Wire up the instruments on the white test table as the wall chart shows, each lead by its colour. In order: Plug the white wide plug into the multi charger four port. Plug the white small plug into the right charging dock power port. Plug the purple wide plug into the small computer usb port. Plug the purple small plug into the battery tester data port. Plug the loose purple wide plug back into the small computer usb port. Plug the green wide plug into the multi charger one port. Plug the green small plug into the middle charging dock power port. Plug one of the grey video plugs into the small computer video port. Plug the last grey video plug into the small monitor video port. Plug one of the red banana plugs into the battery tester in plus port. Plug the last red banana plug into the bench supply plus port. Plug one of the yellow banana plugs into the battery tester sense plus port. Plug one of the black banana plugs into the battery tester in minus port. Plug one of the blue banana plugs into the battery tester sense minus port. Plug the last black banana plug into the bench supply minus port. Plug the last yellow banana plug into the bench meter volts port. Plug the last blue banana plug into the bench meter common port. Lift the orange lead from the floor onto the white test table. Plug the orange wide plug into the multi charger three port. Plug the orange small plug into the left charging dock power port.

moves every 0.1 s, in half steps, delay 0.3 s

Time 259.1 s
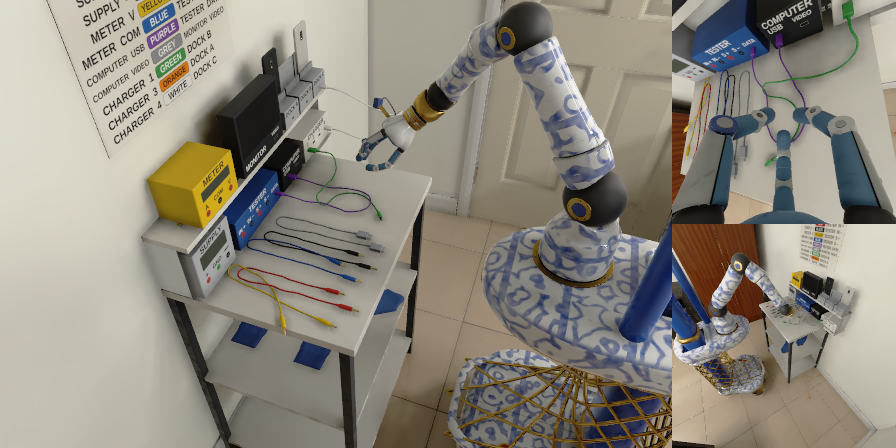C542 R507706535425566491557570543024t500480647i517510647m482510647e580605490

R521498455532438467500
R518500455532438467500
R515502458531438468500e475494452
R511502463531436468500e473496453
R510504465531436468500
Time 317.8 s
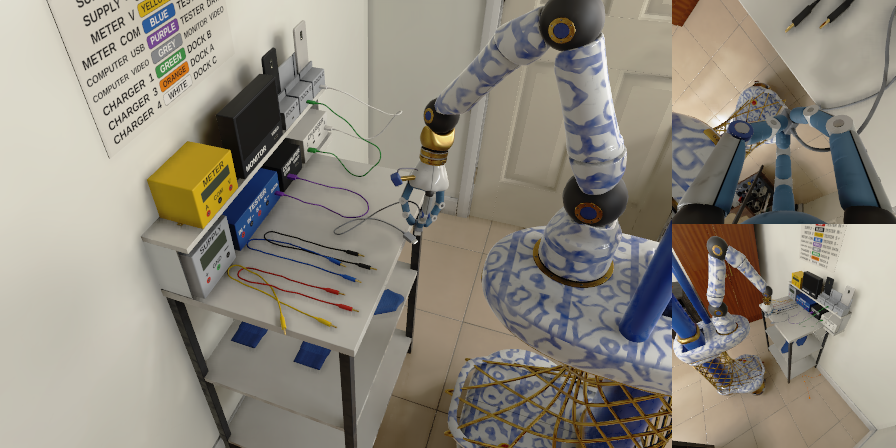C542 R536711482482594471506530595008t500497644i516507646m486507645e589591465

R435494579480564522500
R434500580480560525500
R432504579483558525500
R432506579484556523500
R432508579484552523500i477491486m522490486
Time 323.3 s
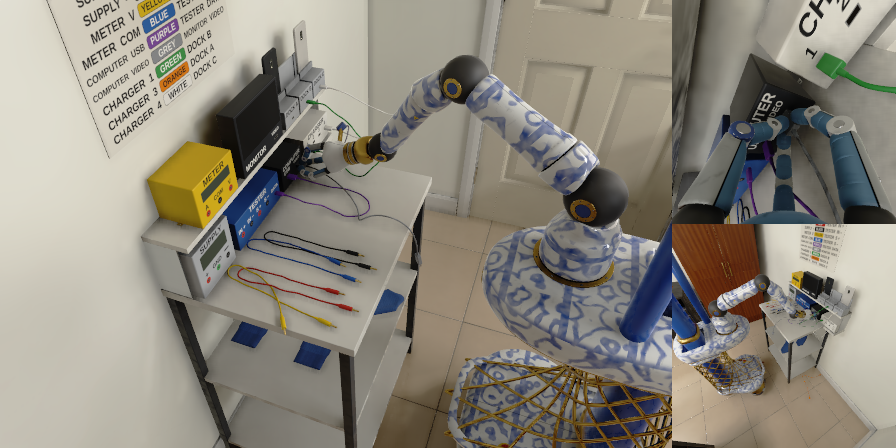C542 R464721555414538533535592485007t500499644i516508645m486508645e557635500

hold
R494502501t500510493i478490487m521490487
R497502500t500503498i492496497m508496497
R500500500t500499500i500501500m500500501
R500500500t500499500i501501500m499501500
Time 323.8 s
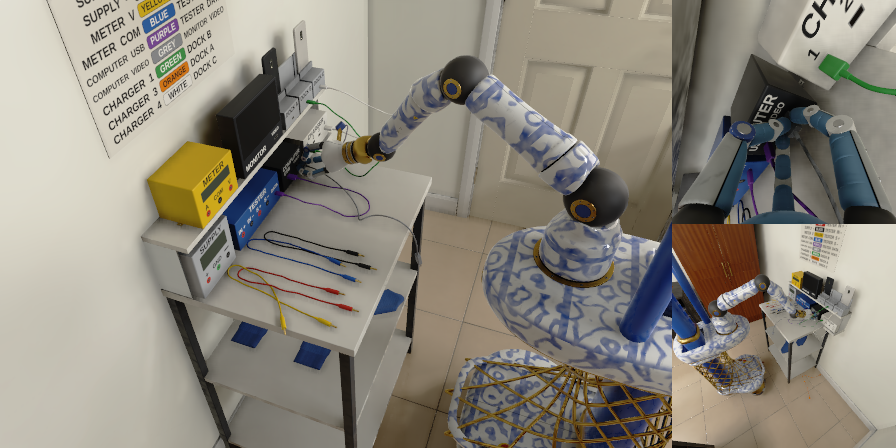C542 R464721555414538533535592485006t500501642i516507645m486506645e557635500

R503500500t500498500i501501500m499501499
R507500498t500498500i501501500m499501499
R512498494t500491501i504503500m496503500
R518494494t500481503i509506500m490507501
R526488490t500482503i507506500m492506501
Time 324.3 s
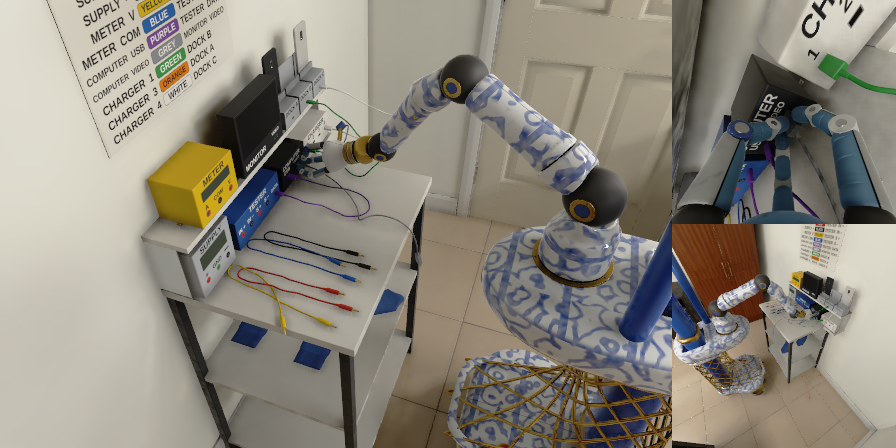C542 R464720555413538533535593485011t500498643i518508646m484507645e558634500

R533484488t500487502i503503501m496504501
R541478481497496495500t500494501m501501500
R551472474492494488500i497499500m503499500
R572462461491488480500i496498500
R591458447493484474500
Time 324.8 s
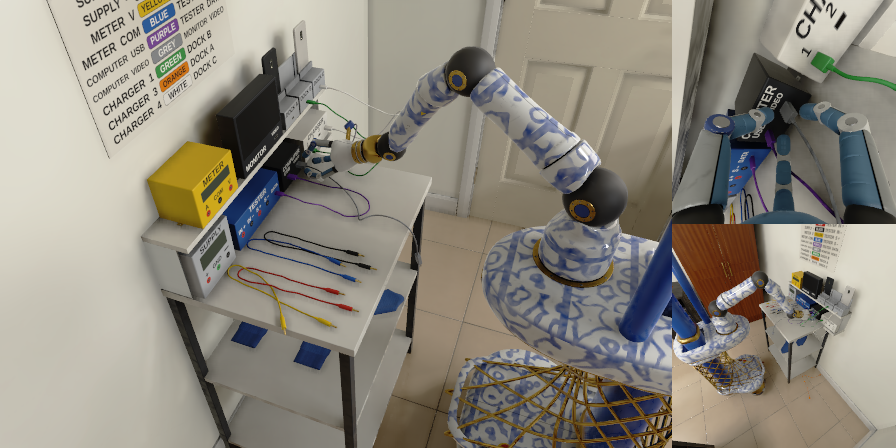C542 R471718553414538533535592485037t500477646i526514646m476514646e560630499

R599464440497478472500t500499500
R598476438501474473500
R596486441507468472500
R593490441511464473500
R590494441516460474500
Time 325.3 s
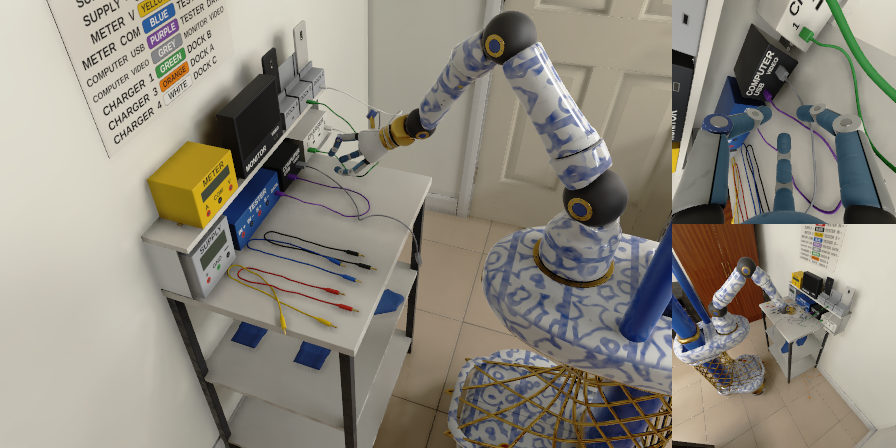C542 R492710540419556520554583487034t500475646i522512647m479512646e574611494

R589498443517456475500
R586500443520450475500
R585502445523446475500
R581506447524442473500
R578510447524438473500
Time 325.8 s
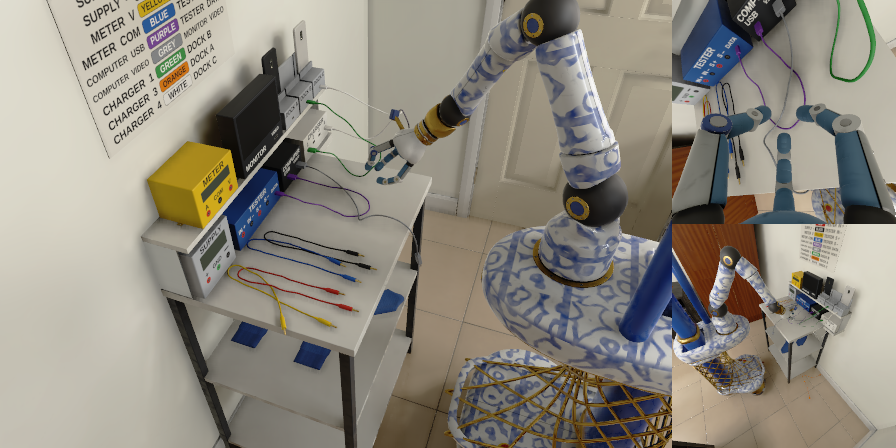C542 R516708524430571504570569520034t500475646i522512647m479512646e588599485

R575514450524436473500
R571516452524434476500
R563520456523432477500
R558524459522432476500
R550530463520432478500
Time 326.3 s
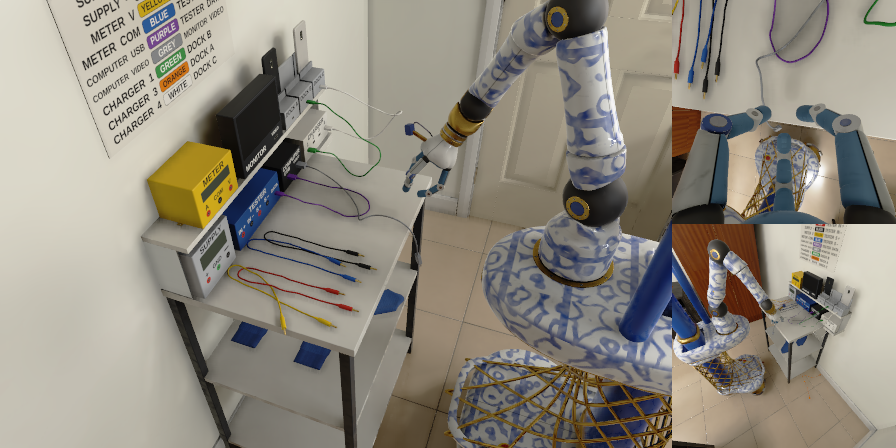C542 R538711510449585490559543568034t500475646i522512647m479512646e595593476

R543532468521430481500
R534534473518428484500
R526536477517428485500
R517540482517430488500
R510542485516430490500
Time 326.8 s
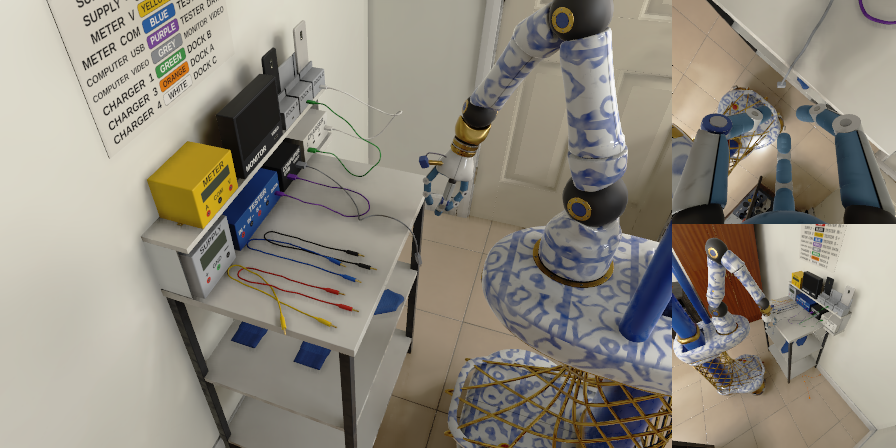C542 R552719500473595484511519597034t500475646i522512647m479512646e595592472

R501546486516428492500
R493548489518430497500
R486552492517430501500
R479554494518430507500
R470554496520432513500
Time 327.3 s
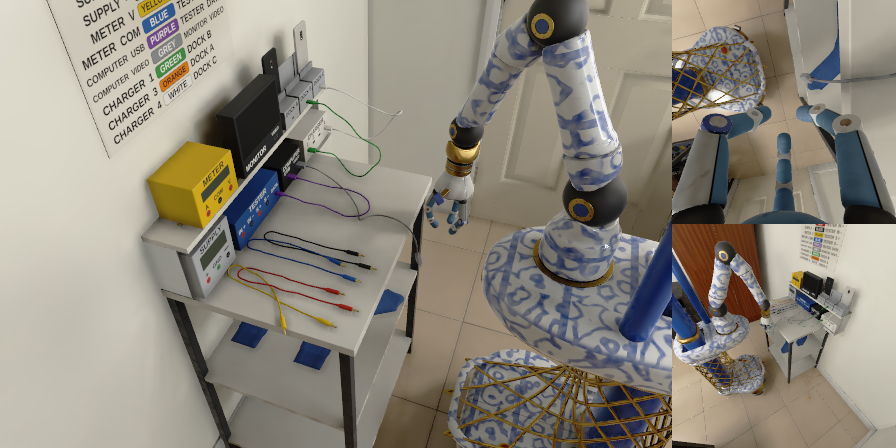C542 R555730496491599488450506586034t500475646i522512647m479512646e588595476

R466554498521438519500
R467542499519454521500
R472530500514468521500
R479516501508482516500
R489510501504492511500
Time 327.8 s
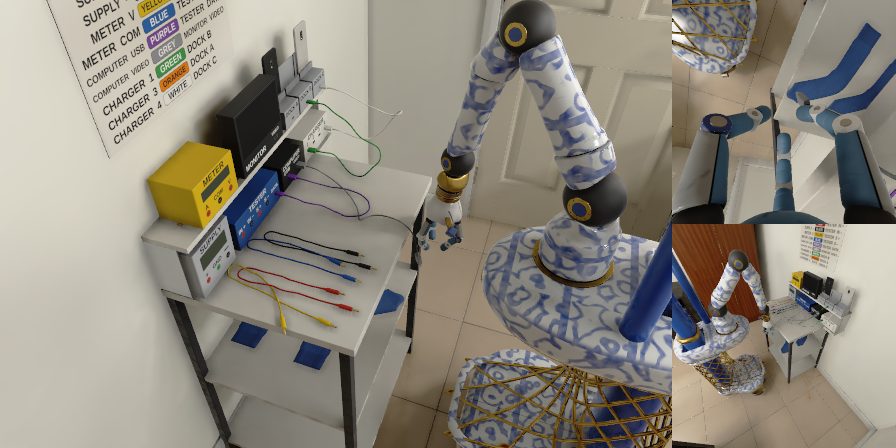C542 R548745495485599499410487543034t500475646i522512647m479512646e580603487

R494504501503498505500
hold
hold
hold
R495510496497500508500
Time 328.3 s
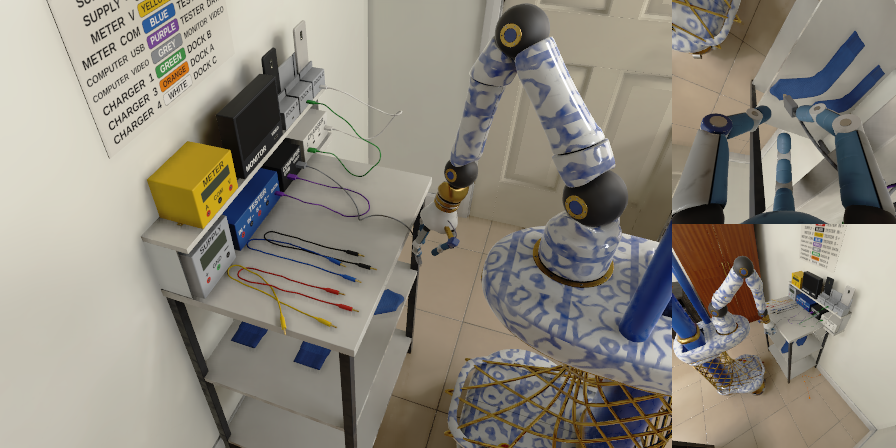C542 R544748496475597502408475530034t500475646i522512647m479512646e580609495

R489518494496502515500
R487524497496502515500
R487524497497502510500
R490520500
R494512501
hold
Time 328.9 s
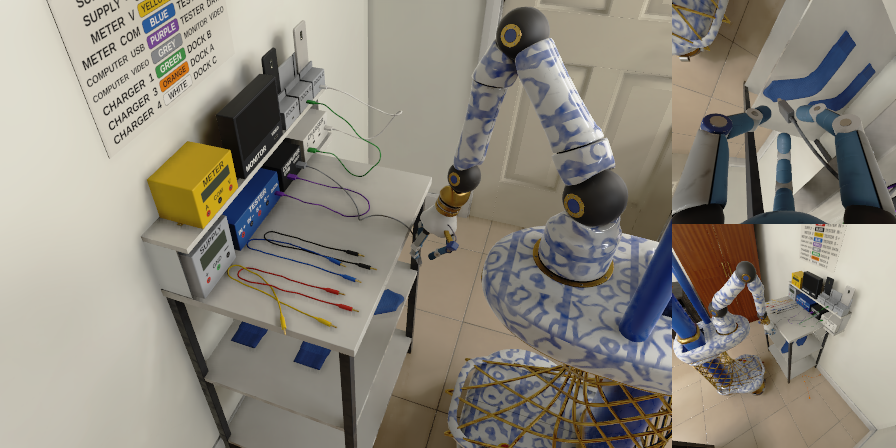C542 R542751495468595501410470532034t500475646i522512647m479512646e583613503

R500502500
hold
hold
R500500500499500502500t500502500i497499500m502499500
R500500500498502503500t500504500i496498500m504498500
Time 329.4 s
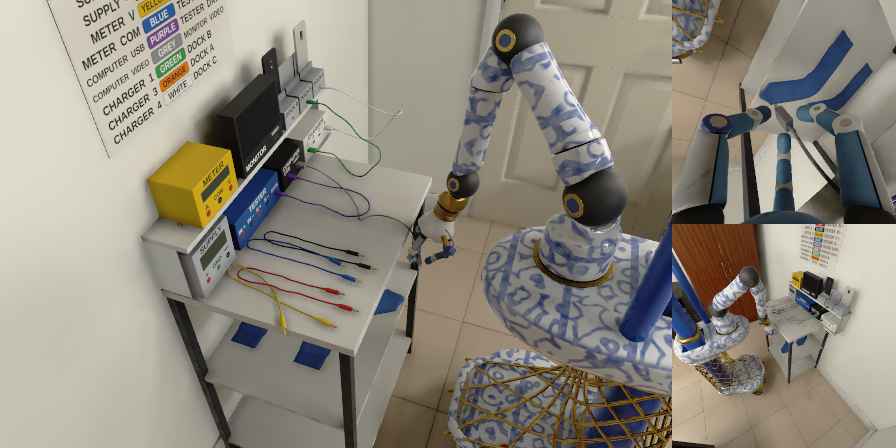C542 R541754495466594500411468532034t500475646i522512647m479512646e582617506

Rt500504500i496498500
Rt500504500i496497500m504498500
Rt500504500i496497500m504498500
Rt500504500i495497500m504498500
Rt500504500i495498500m504498500
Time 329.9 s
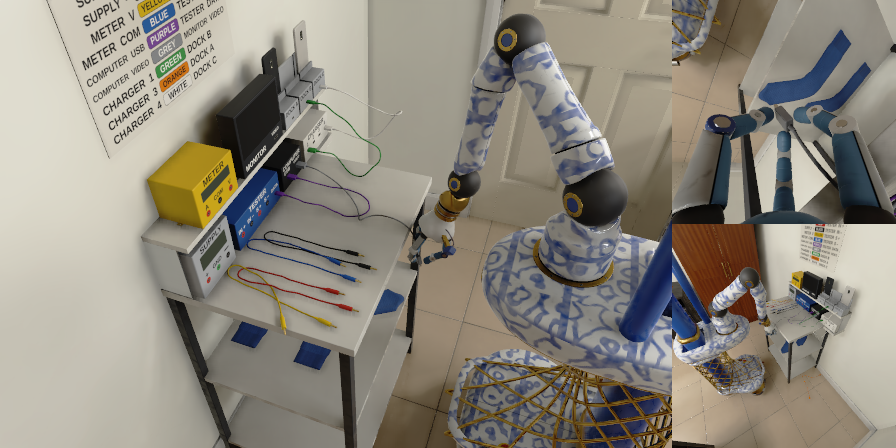C542 R541754495465594499412467534026t500479646i518510647m482511646e584618508

Rt500504500i495498500m504497500
Rt500504500i495497500m504497500
Rt500501500i499499499m504497500
Rt500501499i497498498m502499499
Rt500505498i493496496m506497497
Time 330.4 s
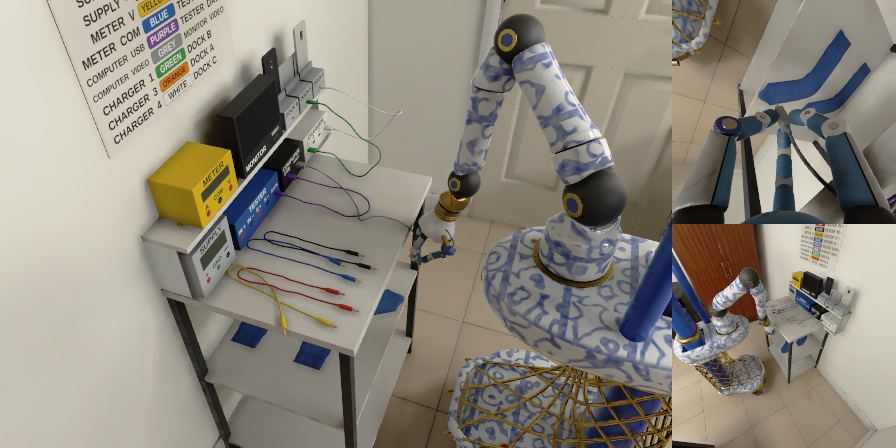C542 R541754495465594499412467534015t500484647i513508647m487508647e584618508

Rt500506497i492495496m506497496
hold
hold
R501490498t500507497i491493495m506497497
R504478498t500513493i484489489m514492491
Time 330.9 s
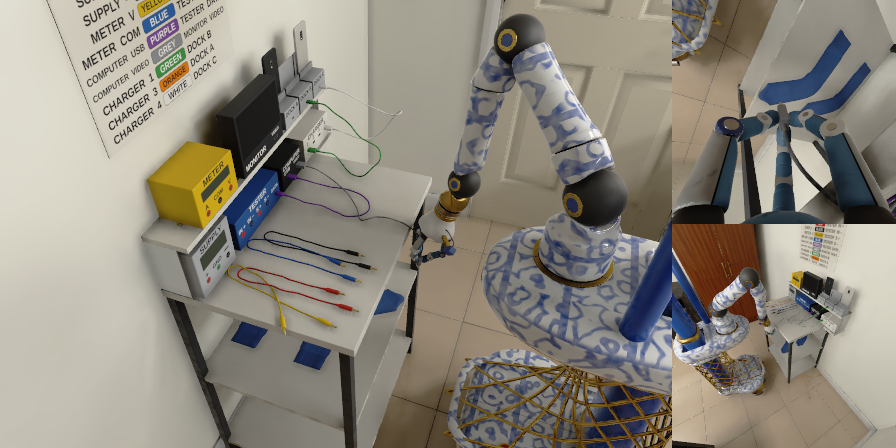C542 R541754495465594499412467534009t500486646i510507646m490505646e584618508

R507458498t500520489i476484482m522488484
R508442496498502499500i476484482m522488484
R512444497489510491500i477484482
R515456494478520483500t500519489m521489485
R521458493470530476500
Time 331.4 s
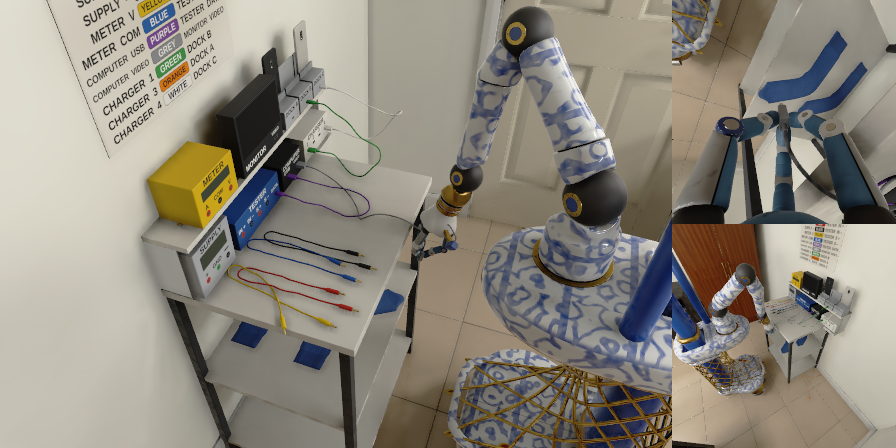C542 R541750494465594499412467534006t500487645i509506646m491504645e586613505

R524452489466540475500
R522446492464552481500
R514444496466560485500
R501444498466564491500
R488446503467566497500i478483482
